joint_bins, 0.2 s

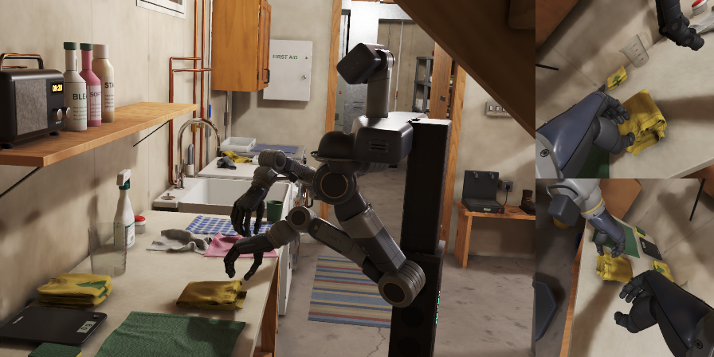R joints 37 61 -76 112 72 -76 -8, 385 -11 152, 0 0 -100, 26 96 0, 26, tips 15 26 124, 21 67 125, 4 67 125, -13 68 122, -28 70 109. L joints 12 -33 -32 138 -40 -61 28, 343 167 87, 26 6 -96, -93 -25 -26, 24, tips 15 -27 124, 21 -67 125, 4 -66 125, -12 -67 121, -28 -69 110. Torso joints 617. Base. Camera -256 1576 673, 34 -92 -20, -93 -36 4

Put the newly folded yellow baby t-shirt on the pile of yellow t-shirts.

128 128 128 128 128 128 128 68 128 128 128 128 128 128 128 128 128 128 128 128 128 128 128 140 162 115 134 145 81 114 64 128 128 128 128 128 128 128 128 128 128 128 128 128 128 128 128 128 128 128
